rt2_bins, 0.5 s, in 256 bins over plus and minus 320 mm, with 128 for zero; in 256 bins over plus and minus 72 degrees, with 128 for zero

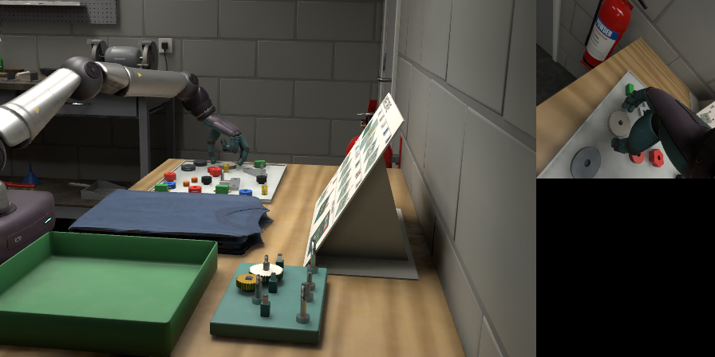R 420 657 32, 0 0 -100, 99 14 0, 59, tips 15 9 124, 24 84 125, 7 84 126, -10 40 66, -22 39 59. Base. Camera 735 -1097 412, -11 97 -24, 99 12 2

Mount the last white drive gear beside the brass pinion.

0 128 128 126 128 128 128 101 128 129 128 128 127 128 128 127 128 128 128 128 128 128 128 128 128 128
